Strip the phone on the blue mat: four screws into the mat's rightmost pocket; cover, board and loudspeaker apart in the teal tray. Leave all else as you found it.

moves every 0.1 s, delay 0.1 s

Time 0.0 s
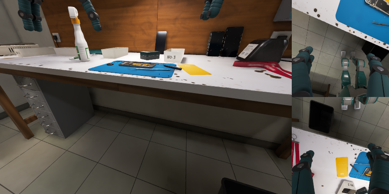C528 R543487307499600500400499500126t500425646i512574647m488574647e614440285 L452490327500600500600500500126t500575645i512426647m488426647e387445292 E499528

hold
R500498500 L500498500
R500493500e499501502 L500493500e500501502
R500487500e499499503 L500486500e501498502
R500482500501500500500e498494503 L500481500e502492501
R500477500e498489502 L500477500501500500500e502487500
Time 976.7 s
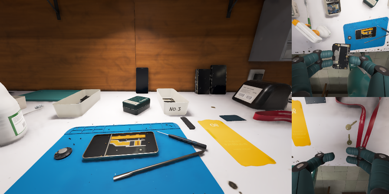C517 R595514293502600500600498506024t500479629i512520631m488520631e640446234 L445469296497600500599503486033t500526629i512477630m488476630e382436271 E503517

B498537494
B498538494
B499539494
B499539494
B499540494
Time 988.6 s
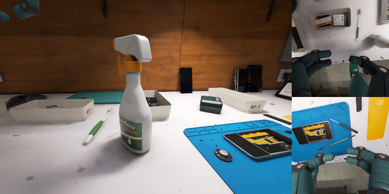C517 R596514295502600500600498506024t500479629i512520631m488520631e639446235 L443477306498600501599502486038t500528629i512473631m488473631e379441273 E503517

L514475470499515500500
L507488485
hold
hold
hold
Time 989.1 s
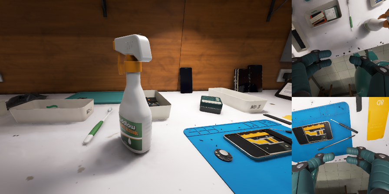C517 R596514295502600500600498506024t500479629i512520631m488520631e639446235 L447469296497600501595503469038t500528629i512473631m488473631e381438274 E503517

hold
B500497500
B501494500
L501500500500501500500 B501491500
B502488500
B502484500
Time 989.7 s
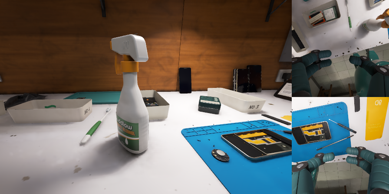C518 R596519295503600500600497506024t500479629i512520631m488520631e639451236 L447474296498600500595502469038t500528629i512473631m488473631e381442274 E503517

B502481500
B502479500
B503477500
B503474500
B503472499
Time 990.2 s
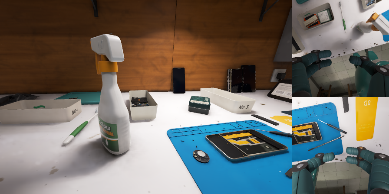C518 R595517298503600500600497507024t500479629i512520631m488520631e639448239 L446472297498600500595502470038t500528629i512473631m488473631e381440275 E503517

B504470499
B504468500
B504466500
B504464500
B504463500
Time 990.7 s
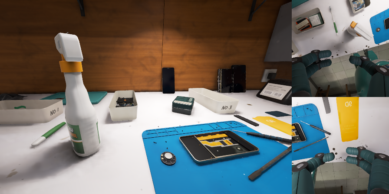C517 R595515295503600500600497506024t500479629i512520631m488520631e638446235 L446470296498600500595502469038t500528629i512473631m488473631e381438274 E503517

B505462500
B505462500
B505461500
B505461499
B504460499
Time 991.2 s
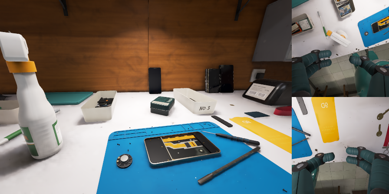C517 R590517295503600500600497506024t500479629i512520631m488520631e633448236 L441472296498600500595502469038t500528629i512473631m488473631e376440273 E503517

B504461500
B505461500
B505462500
L500500501 B504463500
B504464500
